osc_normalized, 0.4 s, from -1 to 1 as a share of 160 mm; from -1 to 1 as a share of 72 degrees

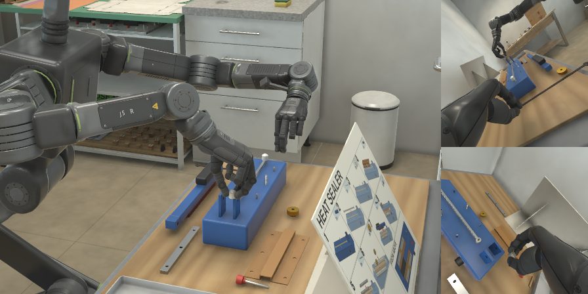R 542 -307 149, 0 0 -100, 98 19 0, 7, tips 15 35 124, 24 55 125, 7 57 125, -10 42 56, -22 41 51. L 603 118 69, -6 -37 -93, 15 91 -38, 0, tips 13 -42 124, 24 -48 125, 6 -53 124, -10 -42 60, -22 -41 54. Base. Camera 736 -1506 753, -16 91 -39, 98 17 -1

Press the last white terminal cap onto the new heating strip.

[-0.015, 0.223, 0.010, 0.000, 0.000, 0.000, 1.00, 0.000, 0.007, -0.003, 0.000, -0.008, -0.005, -0.003, -0.008, -0.004, 0.000, 0.000, 0.000, 0.000, 0.000, 0.000, 0.000, 0.000, 0.000, 0.000, 0.000, 0.000, 1.00, 0.000, 0.000, 0.000, 0.000, 0.000, 0.000, 0.000, 0.000, 0.000, 0.000, 0.000, 0.000, 0.000, 0.000, 0.000, 0.000, 0.000, 0.000]
